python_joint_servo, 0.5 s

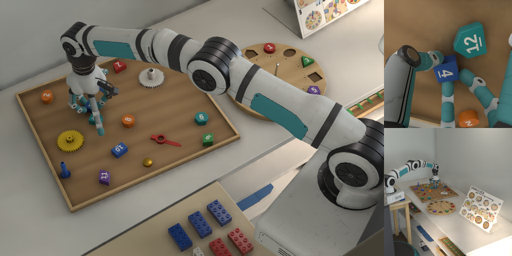R joints -9 73 40 0 67 -33, 791 110 29, 0 0 -100, 74 67 0, 31, tips 0 -23 147, 112 -36 130, 14 19 147, -14 19 147, -113 -37 129. Torso joints 625. Base. Camera -101 772 1316, 38 -48 -79, -77 -64 2
arm.servo_j([-0.149, 1.267, 0.695, 0.000, 1.177, -0.583])
arm.gripper.move(0.031)
arm.move_thumb(0.000, -0.023, 0.147)
arm.move_index(0.112, -0.036, 0.130)
arm.move_middle(0.014, 0.019, 0.147)
arm.move_ring(-0.014, 0.019, 0.147)
arm.move_little(-0.113, -0.037, 0.129)
torso.move(0.625)
base.move(0.000, 0.000, 0.000)

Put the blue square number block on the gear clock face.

arm.servo_j([-0.148, 1.237, 0.714, 0.000, 1.189, -0.583])
arm.gripper.move(0.012)
arm.move_thumb(0.000, -0.010, 0.140)
arm.move_index(0.102, -0.033, 0.139)
arm.move_middle(0.007, 0.011, 0.142)
arm.move_ring(-0.006, 0.009, 0.140)
arm.move_little(-0.102, -0.033, 0.138)
